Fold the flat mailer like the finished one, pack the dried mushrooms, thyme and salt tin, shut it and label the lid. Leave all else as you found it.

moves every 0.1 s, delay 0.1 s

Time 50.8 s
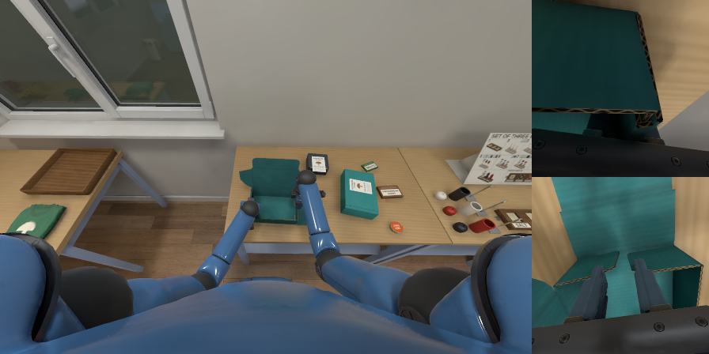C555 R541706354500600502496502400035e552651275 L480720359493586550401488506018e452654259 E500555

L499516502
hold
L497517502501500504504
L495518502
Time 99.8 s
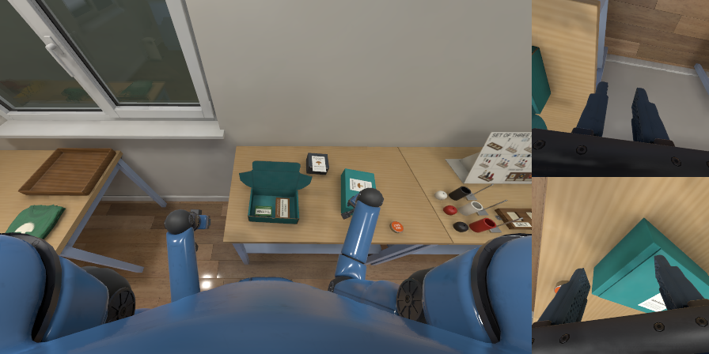C555 R614695338526594522437499577079e561654257 L435685320499594535400499500031e452652225 E500555

R551508495500491499500
R551508495500491499500
R551508494500491500500
R550508494500491500500
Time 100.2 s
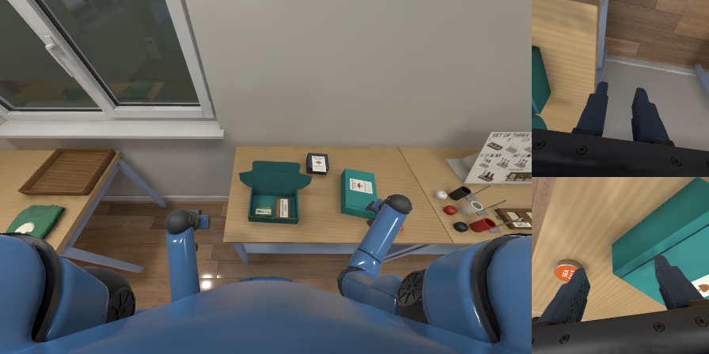C555 R637699335523594526427499568079e571652263 L434685320499594535400499500031e452652225 E500555

R550508495500492499500
R549510495500492499500
R543517496500491500500
R535522496500492500500
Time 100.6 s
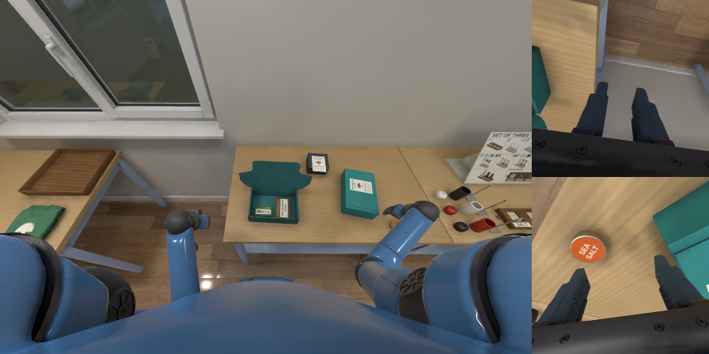C555 R659704333519594529418499558079e586647269 L434685320499594535400499500031e452652225 E500555

R520515498500495499500
R506505499
hold
hold
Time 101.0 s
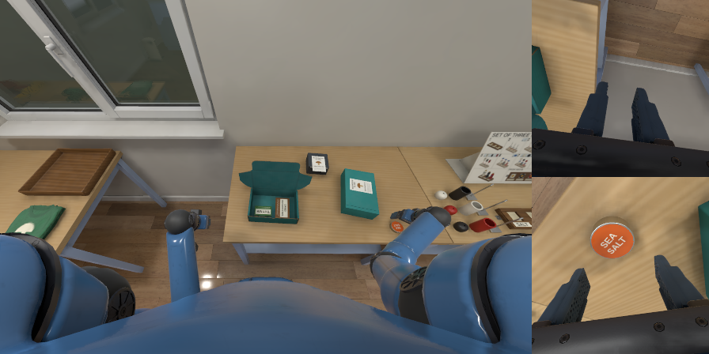C555 R666709332518594530415499552079e590644270 L434685320498594535400499500031e451652225 E500555

hold
hold
R500500501
hold
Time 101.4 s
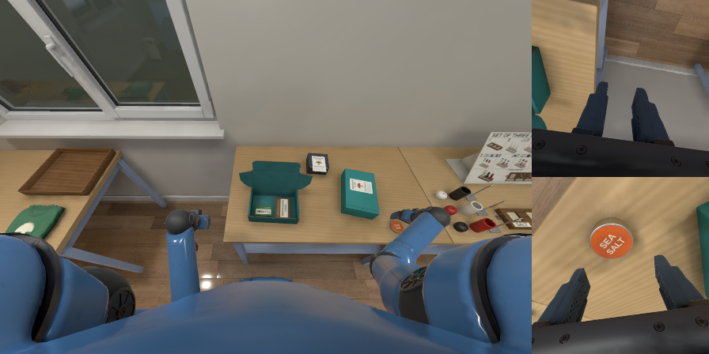C555 R666709333518594530415500553079e590645270 L435685320499594535400499500031e452652225 E500555

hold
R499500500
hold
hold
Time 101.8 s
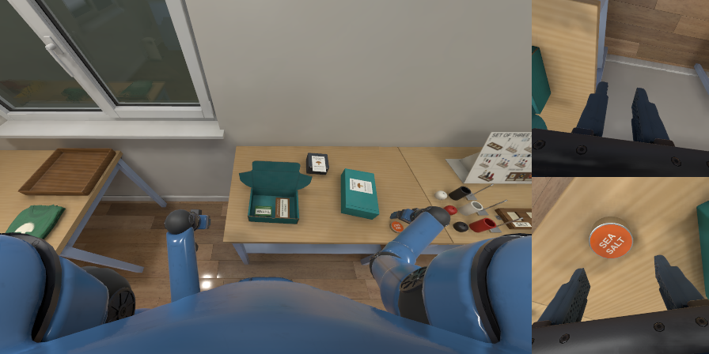C555 R666709333518594530415500553079e590645270 L434685320499594535400499499031e452652225 E500555

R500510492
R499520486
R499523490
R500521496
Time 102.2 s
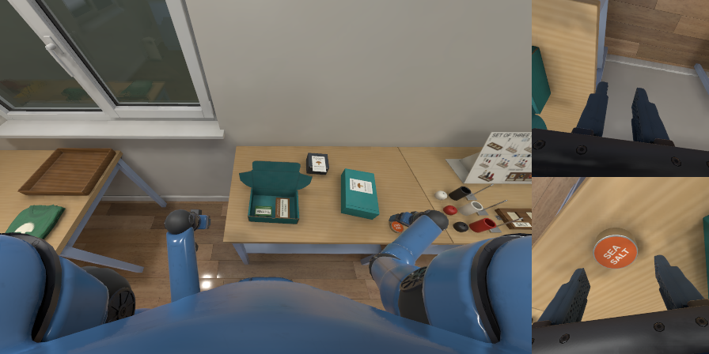C555 R665715329518594530415500553079e589645269 L434685320499594535400499499031e452652225 E500555

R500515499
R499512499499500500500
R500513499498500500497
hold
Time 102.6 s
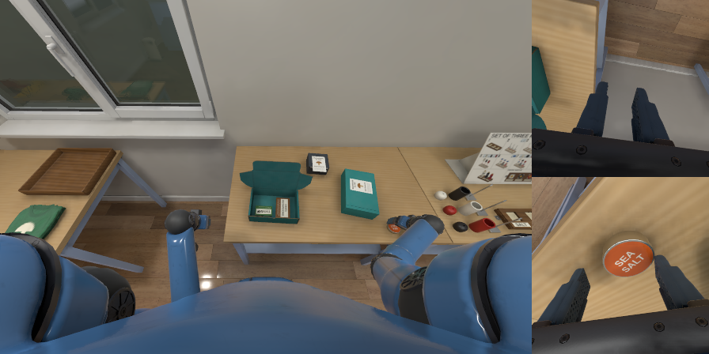C555 R667718330518593531415499553079e592644270 L435686321499594535400499499031e453652225 E500555

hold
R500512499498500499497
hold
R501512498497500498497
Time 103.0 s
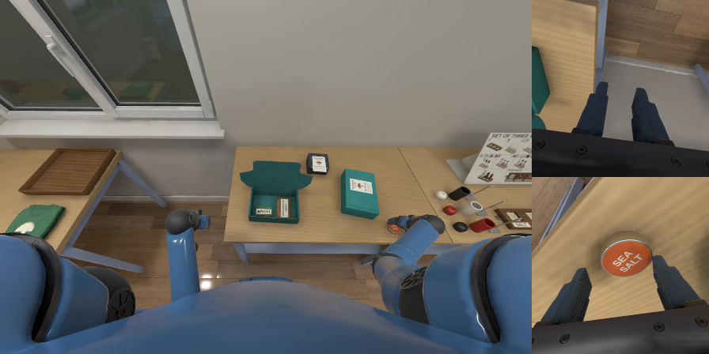C555 R666718330516593532415497552074e592644270 L435686321499594535400499499031e453652225 E500555

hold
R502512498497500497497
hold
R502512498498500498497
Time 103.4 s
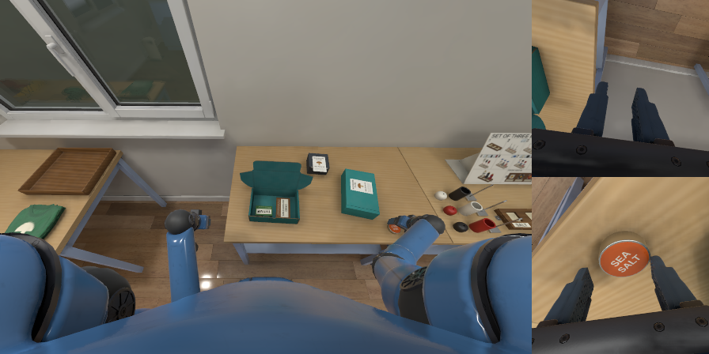C555 R666718330516593531415497552070e592644270 L435686321499594535400499499031e453652225 E500555

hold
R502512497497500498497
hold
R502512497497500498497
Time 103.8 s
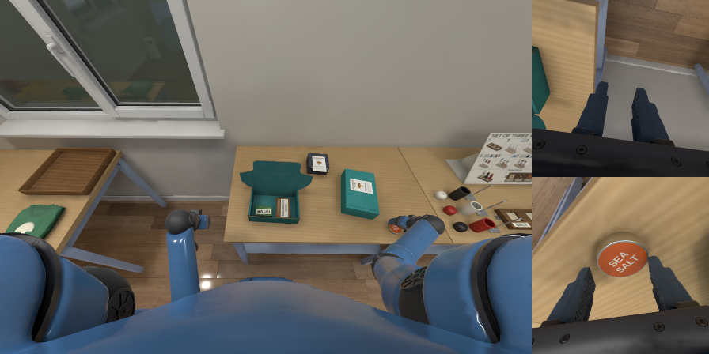C555 R666718330516593532415497552065e592644270 L435686321499594535400499499031e453652225 E500555

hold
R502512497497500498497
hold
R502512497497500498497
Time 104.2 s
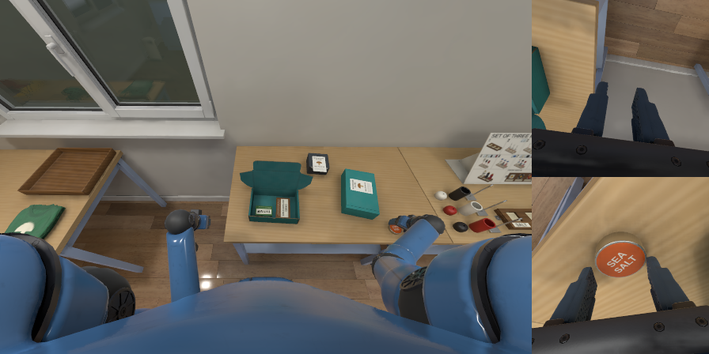C555 R666718330516594531415497552061e592644270 L435686321499594535400499499031e453652225 E500555

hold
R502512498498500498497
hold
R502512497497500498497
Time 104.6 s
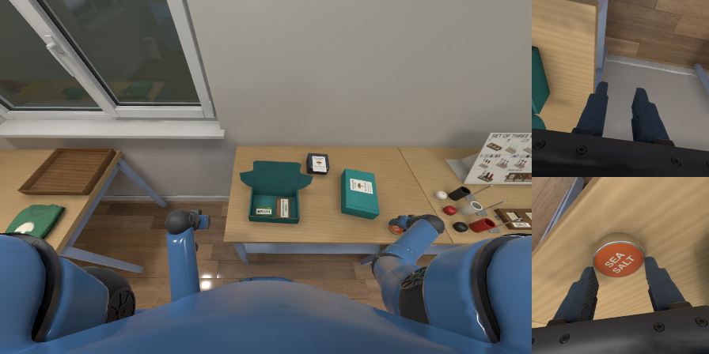C555 R667718330517593532415497553057e592644270 L435686321499594535400499499031e453652225 E500555

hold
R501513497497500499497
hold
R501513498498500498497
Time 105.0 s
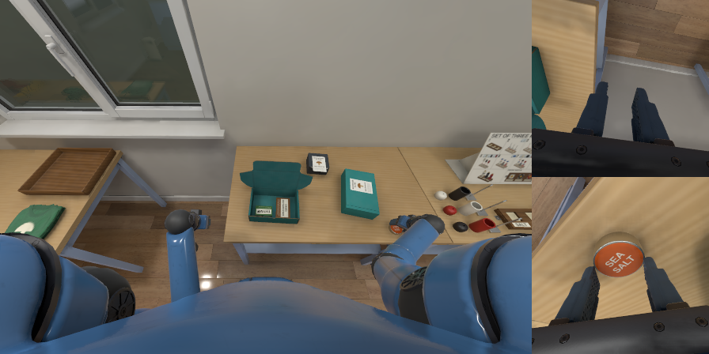C555 R667718330517594531415498553054e592644270 L435686321499594535400499499031e453652225 E500555

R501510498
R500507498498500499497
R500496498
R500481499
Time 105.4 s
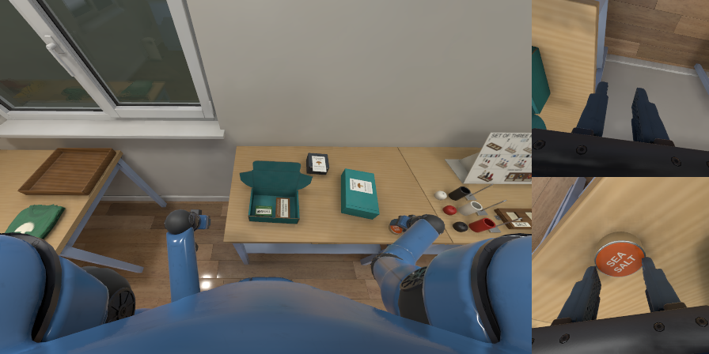C555 R666718329517594531415498553050e590645269 L435685320499594535400499499031e452652225 E500555

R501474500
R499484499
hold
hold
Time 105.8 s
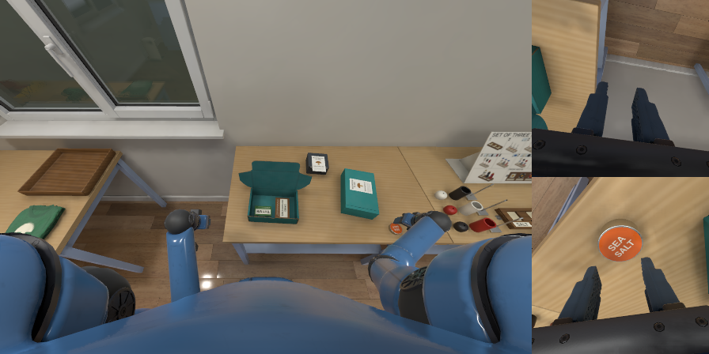C555 R666710329518594530415499553050e589646268 L435685320499594535400499499031e452652225 E500555

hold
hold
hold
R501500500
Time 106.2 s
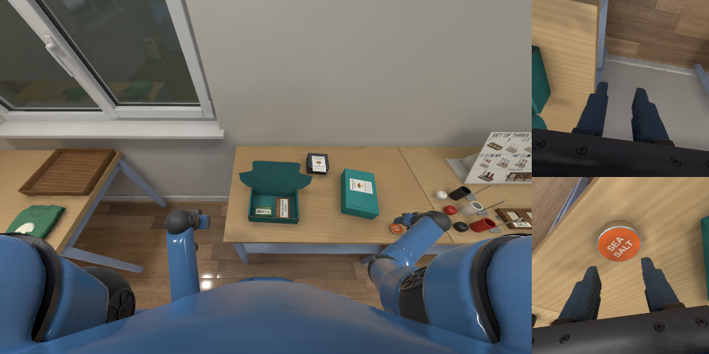C555 R665711329518594530415500553050e588646268 L434685320498594535400499499031e452652225 E500555

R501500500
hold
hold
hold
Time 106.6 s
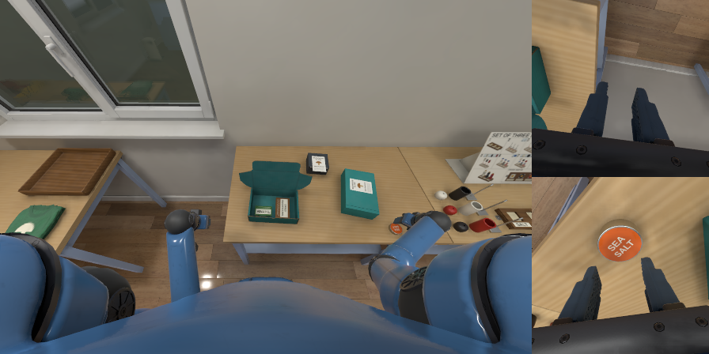C555 R666711329518594530415500553050e589646268 L435685320499594535400499499031e452652225 E500555

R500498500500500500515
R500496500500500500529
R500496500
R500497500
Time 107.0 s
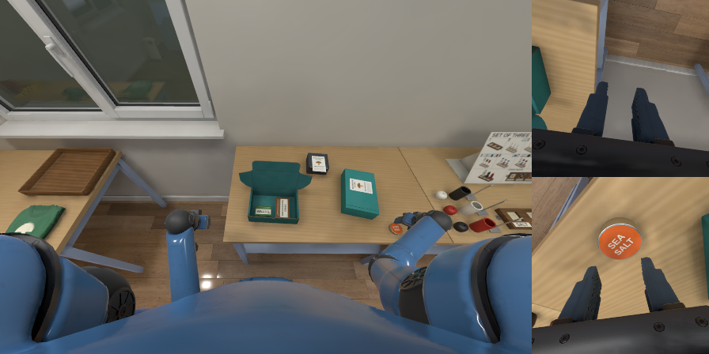C555 R666710329518594530415500553055e589646268 L434685320499594535400499499031e452652225 E500555

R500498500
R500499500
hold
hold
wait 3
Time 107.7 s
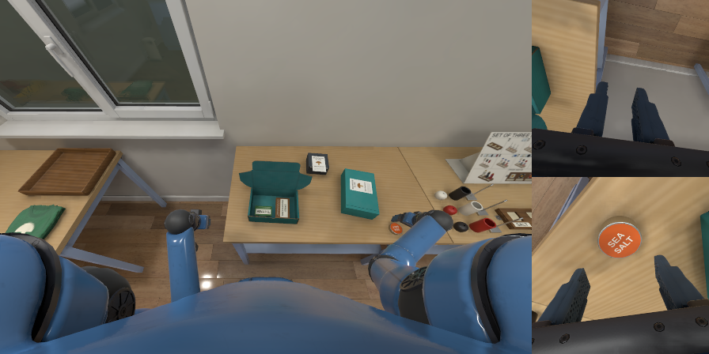C555 R666709329518594530415500553079e589646268 L434685320499594535400499499031e452652225 E500555

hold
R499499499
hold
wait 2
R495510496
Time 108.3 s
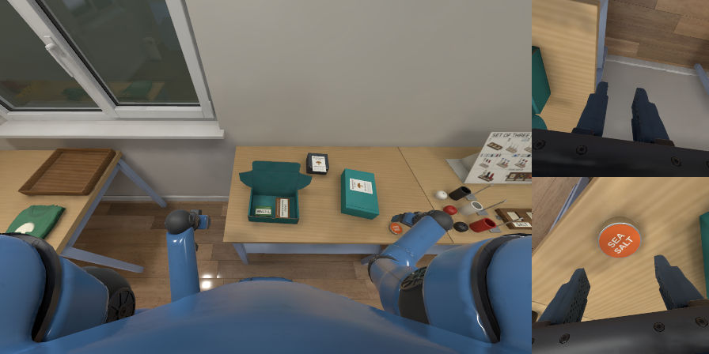C555 R666709329518594530415500553079e588646268 L434685320499594535400499499031e452652225 E500555

R491521493
R493524495
R498521498
R500516500
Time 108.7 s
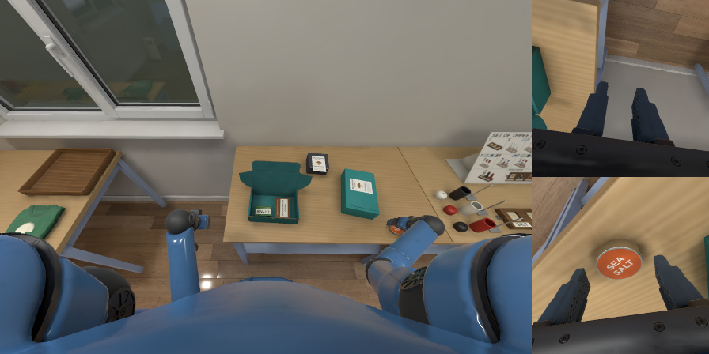C555 R663718327518594530415499553079e587647267 L435685320499594535400499499031e452652225 E500555

R501510500
hold
hold
R499500500500500500497
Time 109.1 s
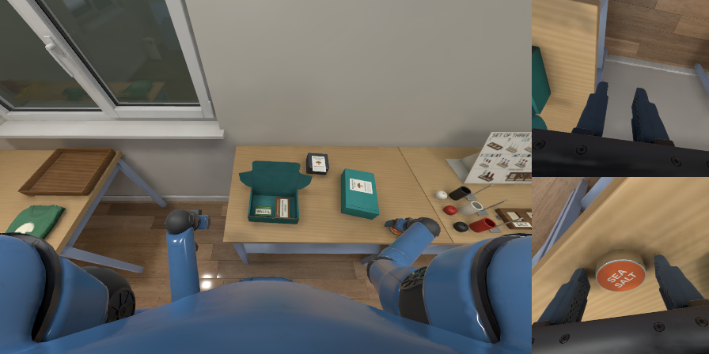C555 R663721327518594530415500553079e588646267 L434685320499594535400499499031e452652225 E500555

R499500500
hold
hold
hold
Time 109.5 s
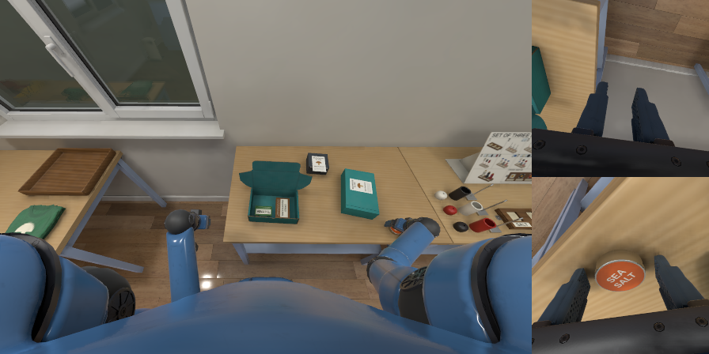C555 R663721327518594530415499553076e588646267 L434685320499594535400499499031e452652225 E500555

R500500500500500500497
hold
R500499500500500500497
hold
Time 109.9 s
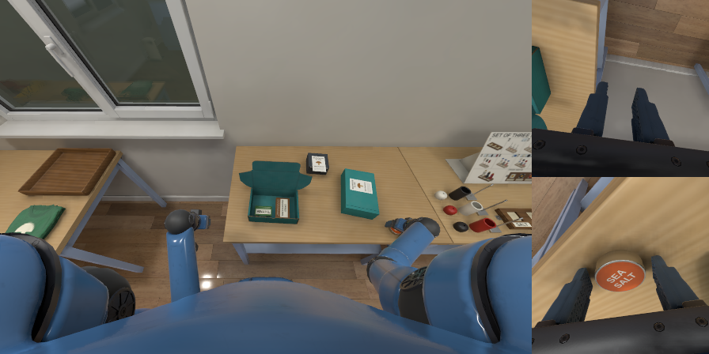C555 R663721327518594530415499553070e588646267 L434685320499594535400499499031e452652225 E500555

R500500500500500500497
hold
R500500500500500500497
hold
